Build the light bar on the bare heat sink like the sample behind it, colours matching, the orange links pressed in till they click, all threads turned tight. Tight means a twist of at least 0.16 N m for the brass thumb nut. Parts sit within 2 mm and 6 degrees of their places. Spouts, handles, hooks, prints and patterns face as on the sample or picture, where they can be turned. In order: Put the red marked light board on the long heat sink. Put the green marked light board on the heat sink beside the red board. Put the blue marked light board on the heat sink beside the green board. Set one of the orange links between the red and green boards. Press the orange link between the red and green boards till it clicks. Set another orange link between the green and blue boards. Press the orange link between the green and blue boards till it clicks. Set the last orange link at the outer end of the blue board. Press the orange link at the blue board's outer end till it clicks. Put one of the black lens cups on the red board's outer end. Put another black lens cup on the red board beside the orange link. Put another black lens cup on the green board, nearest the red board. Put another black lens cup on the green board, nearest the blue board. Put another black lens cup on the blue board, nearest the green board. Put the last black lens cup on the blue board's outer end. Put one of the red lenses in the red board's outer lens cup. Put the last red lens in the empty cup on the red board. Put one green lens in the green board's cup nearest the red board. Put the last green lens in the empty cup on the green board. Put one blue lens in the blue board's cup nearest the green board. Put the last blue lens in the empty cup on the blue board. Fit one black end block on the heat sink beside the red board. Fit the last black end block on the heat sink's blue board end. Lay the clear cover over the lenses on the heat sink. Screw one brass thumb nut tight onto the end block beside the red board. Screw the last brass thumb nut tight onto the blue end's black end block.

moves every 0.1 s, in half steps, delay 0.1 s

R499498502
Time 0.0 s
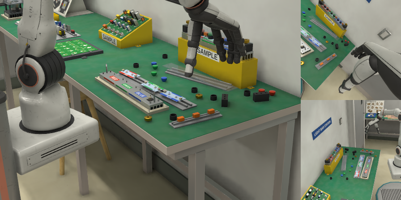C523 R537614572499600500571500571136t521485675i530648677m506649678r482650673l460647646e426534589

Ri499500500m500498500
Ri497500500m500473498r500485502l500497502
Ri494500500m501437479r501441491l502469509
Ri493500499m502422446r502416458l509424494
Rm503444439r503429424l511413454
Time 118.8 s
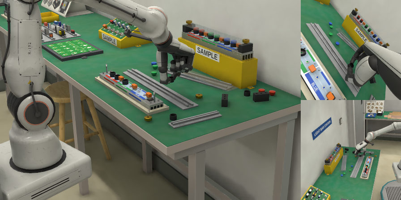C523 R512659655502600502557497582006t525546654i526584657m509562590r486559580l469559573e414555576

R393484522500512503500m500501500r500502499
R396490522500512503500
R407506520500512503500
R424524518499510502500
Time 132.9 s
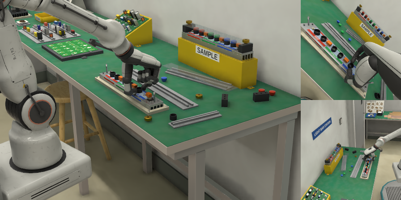C523 R487667649502600502569498573015t525540654i525590656m509564589r486561579l468559572e395556563

hold
R500488500i500499500
R501472498t500496501i500503500m500499504r499499502l502498503
R506450492t500499500i500504500m500498509r500495505l501499504
R513438482t499501499m500497511r500497508l502498508
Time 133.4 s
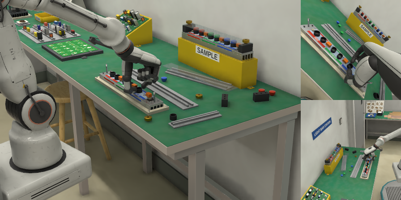C523 R487664649502600502569498573017t525539655i525590656m509563590r486561580l468559572e394556562

R530446457m500499510r500499505l501499504
R546468432499500502500m499501507r500500504l502497505
R553490420m499501505r500500503l501498504
R557504418l501499505
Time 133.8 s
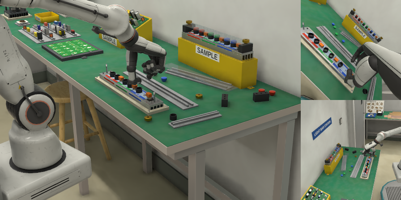C523 R492654640502600502569497573017t524539654i525594656m509561602r486557587l470556579e388558562

R558514416r500500503l500500502
R558518413r500500503l500501502
R557522415497502500500r500500503
R555528421
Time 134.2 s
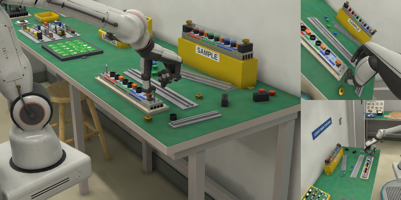C523 R504655623501600503569497573017t524539654i525594656m508561605r486557591l470555584e391556569

R544540435
R532548451
R515546474
R504536491
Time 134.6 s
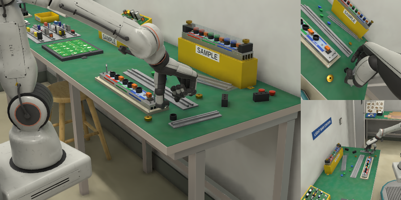C523 R514663609500600503569498572017t524539654i525594656m508561605r486557593l470556585e402555573

R500518500
hold
hold
hold
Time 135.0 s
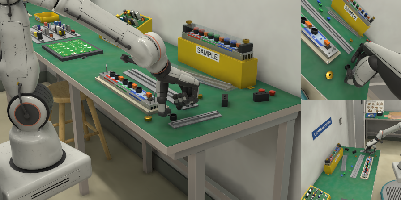C523 R515668607501600502569498572017t524539654i525594656m508561605r486557593l470556585e405554574

R499506502
R499514502
R500520500
R500522500
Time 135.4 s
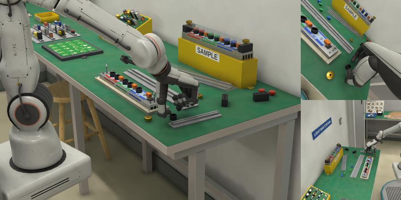C523 R515670608501600502569498572017t524539654i525594656m508561605r486557593l470556585e406554574

R500520500
R500512500t500502500i500498500
R500504500t500505500i500495500
R500502500
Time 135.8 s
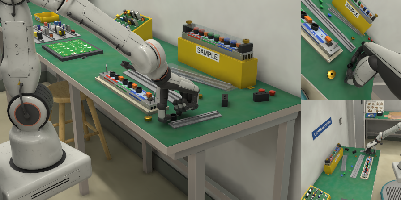C523 R515674608501600502569498572017t524540654i525594656m508561605r486557593l470556585e408554574

R500502500i500495500
R498502499i500495500
Rt500501500i500495500
Rt500502500i501495500
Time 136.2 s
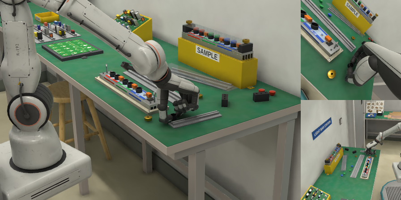C523 R515674608501600502569498572009t524544654i525588657m508561605r486557593l470556585e409554574

Rt500503500i501495500
Rt500500499i500498499
R499498502t500503499i500497498m500501497r500500497l500500497
R499486502t501505498i501495497m500500495r500500496l501500496
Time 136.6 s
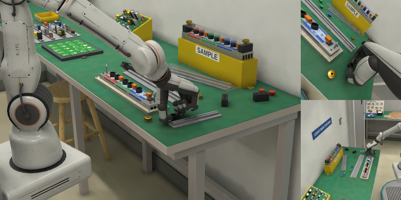C523 R515674608501600502569498572007t524545655i525586657m508561605r486557593l470556585e409554574

R500468500r500500496l501501496
R499442502t501506498i501494498m500500495r500500496l501501496
R493422510m500500496r500500496l501501496
R476422535t501506498m501500496r500501496
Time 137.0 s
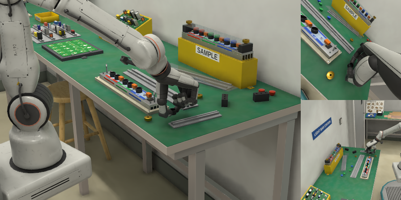C523 R515667608501600502569498572006t524546654i526585656m509562599r486557588l470556580e404554574

R458434559m500500496r499501496l500501497
R445460576499498502500m500500496r499501496l500501497
R439482584m500500496r499501496l500501497
R438498589m500501496l500501497
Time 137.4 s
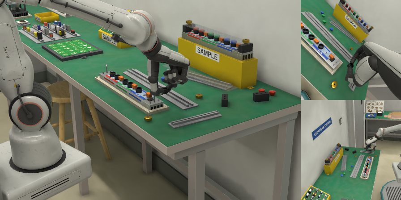C523 R507654619501600501569499572006t525546654i526584656m509562594r486558583l470558576e392556570

R439508587
R446524575m500502498r500502498l500501498
R457538557
R476544532
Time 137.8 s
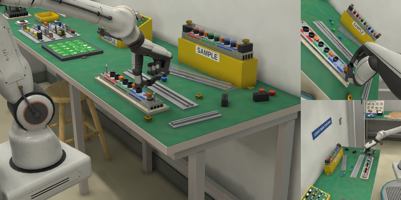C523 R494656637501600500569499573007t525546654i526584656m509563590r486559580l469559573e389557563

R493538510
R500522500
R501506498503500500500
hold
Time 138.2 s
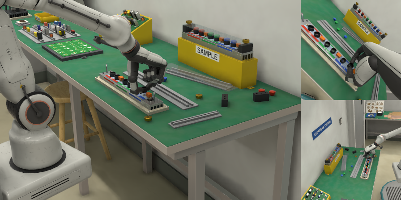C523 R491663641501600500569499573007t525546654i526584656m509564589r486560579l469559572e392557563

hold
R501506498503500500500
R502512497506500499500
R502516497504500498500
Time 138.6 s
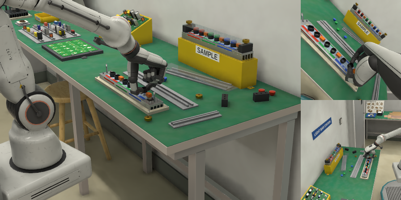C523 R491664641501600502569498573007t525546654i526584656m509564589r486560579l469559572e392557563

R500514497
R498508499
hold
hold
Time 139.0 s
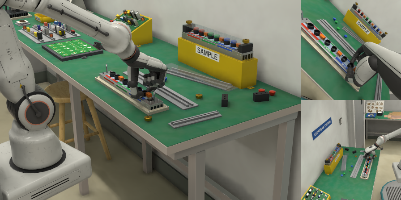C523 R491667641502600504569496573007t525546654i526584656m509564589r486560579l469559572e392556564

hold
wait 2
R500500500t501505499i501496499r500501500
R500502500t500502500i500499500
Rt500499500i500501500r500499500
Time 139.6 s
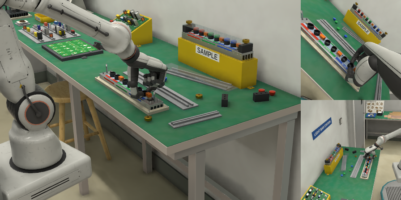C523 R491667641502600504569496573007t525546654i526585657m509564589r486560579l469559572e392556564

Rt500498500r500499500
Rt500498500i500502500
Rt500497500i500502500
Rt500497500i499503500
Rt500496500i499503500
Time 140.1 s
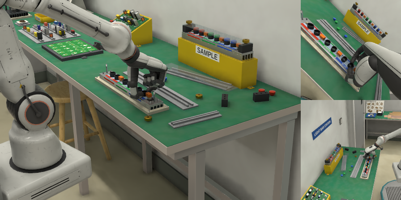C523 R491667641502600504569496573011t524543654i526587656m509564589r486559580l469559572e393556564

hold
Ri500502500
hold
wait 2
R501486498
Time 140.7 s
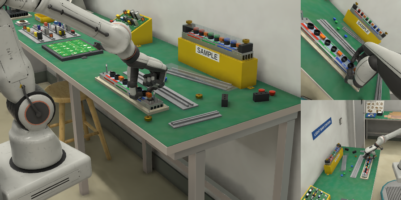C523 R491667641502600504569496573015t524540654i525590656m509564589r486559580l469559572e393556564

R503468500t500496501i499505500m500499502r500500502l500499502
R522450504500502500500t500499500i499504500m500499508r500497504
R545446507500504500500m500497511r500498508l500499506
R574460511500506500500t500502500m500498510r500499506l502496506
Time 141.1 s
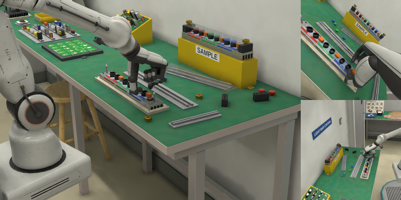C523 R493661641502600504569496572019t524538654i524593656m509563592r486559581l469558573e391557563

R595478514500506500500m500500508r500500504l501498508
R605492517500508500500r500500503
R608498516500508500500m500501503r500500503l500501504
R608502516500508497500r500500503
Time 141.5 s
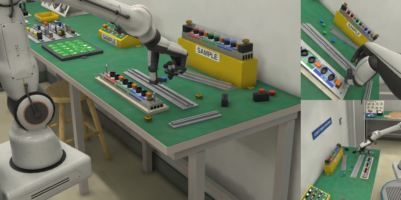C523 R512655644501600503572497569017t525540654i524594656m509562604r486557588l469556582e405554572

R605502514501508496500r499500503l501500502
R606502515501508496500r499500503l501499501
R606502515501508496500
R606502515501508496500r500500502
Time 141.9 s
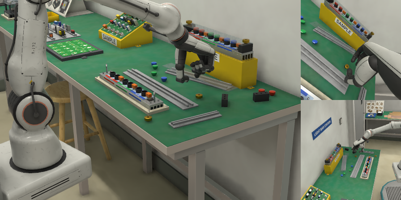C523 R535656647501600503576498565017t525540654i524594656m509562605r486557592l470556584e425556581

R606502515501508496500
R605502517502508497500
R605500517501508496500
R606500515501508496500
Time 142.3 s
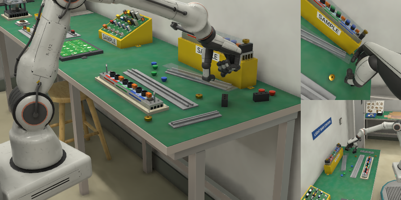C523 R559657651501600502580498561017t525540654i524594656m509562605r486557594l470555584e443562588

R606502515501508496500
R604506515501508496500
R601510516501508496500
R590526513502508497500
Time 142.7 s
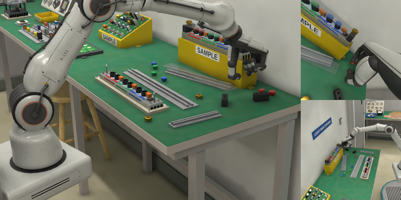C523 R582658654501600502583498556017t525540654i524594656m509562605r486557594l470555584e461574594

R573538510502506497500
R539542505501504496500
R510534503
R499516502
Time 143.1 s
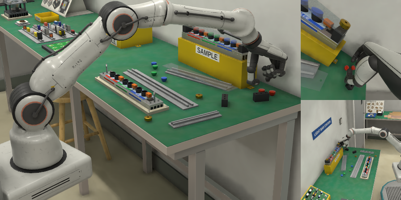C523 R597665656501600502585498552017t525540654i524594656m509562605r486557594l470555584e474588598

hold
hold
R497498500
hold
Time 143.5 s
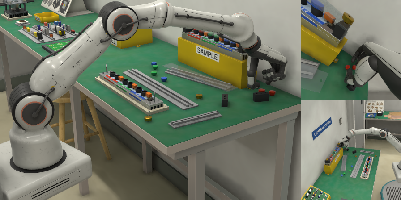C523 R597668656503600502585496552017t525540654i524594656m509562605r486557594l470555584e474588598

hold
hold
R496496499
hold
hold
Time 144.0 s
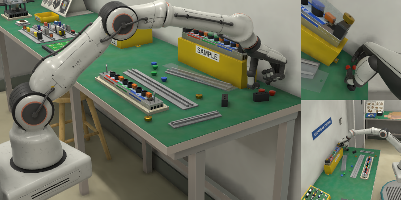C523 R597668656503600502585496552017t525540654i524594656m509562605r486557594l470555584e474587598

hold
R498506499
R498512499
R498520499
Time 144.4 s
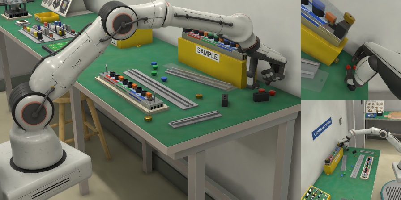C523 R597669656503600502585496552017t525540654i524594656m509562605r486557594l470555584e474587598

R498522499500502500500
R497518500
R497512500500500500500t500502500i500498500
R498504499t500504500i501495500
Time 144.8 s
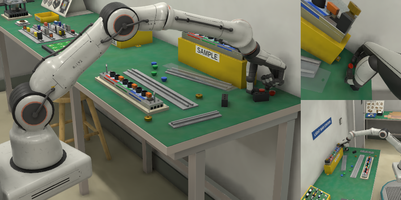C523 R597673656503600502586497552017t525540654i524594656m509562605r486557594l470555584e474588598

R498502499
R498500499t500503500i501495500
Rt500502500i500495500
Ri500495500
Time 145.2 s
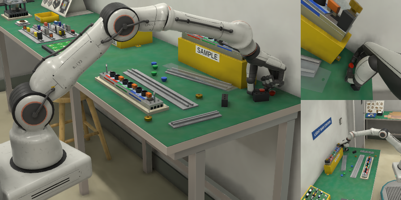C523 R597674656503600502585497552010t525544654i525589656m509562605r486557594l470555584e475588598

Rt500502500i500495500
Rt500499500i500499500
Rt500501499i500498499m500500499r500500498l500500499
Rt500504498i501496497m500500495r500500496l501500496
R497484500t500505498i501495497r500500496
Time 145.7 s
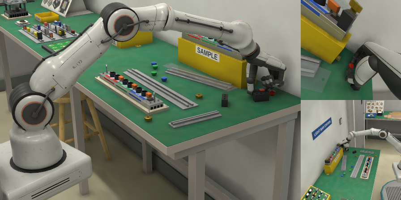C523 R597674656503600502585497552008t525544655i525586657m509562605r486557594l470555584e475588598

R497464500t501506498i501494498m500500495r500500496l501501496
R493434500m500500496r500500496l501501496
R482418497m500500496r500501496
R452420497m500500496r500501496l500501497
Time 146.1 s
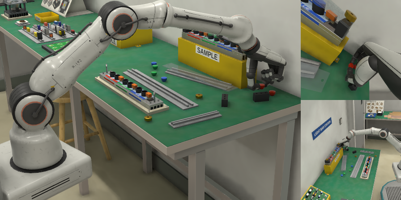C523 R596667656503600502586497552007t525545654i525584656m509562598r486557588l470556579e473586598

R419438494m500500496r500501496l500501497
R396464495t500506498m500500496r500501496l500501497
R390484492m500500496r500501496l500501497
R388500493
